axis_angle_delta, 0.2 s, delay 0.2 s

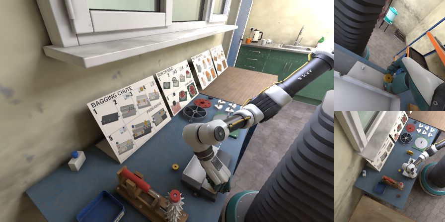R 431 -315 50, 0 0 -100, -12 99 0, 24, tips 15 29 125, 24 67 126, 7 68 126, -10 40 66, -22 39 59. Base. Camera 798 -217 586, -59 -59 -55, -73 69 4

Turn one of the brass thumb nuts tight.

position: 0.0 0.0 0.0; rotation: -0.01 -0.02 -1.00 13.3; gripper: 0.4; thumb: 0.3 2.3 -0.9; index: -0.1 -1.1 -0.3; middle: -0.1 -1.2 -0.5; ring: 0.0 0.0 -0.2; little: 0.1 0.0 -0.3
base: 0.0 0.0 0.0
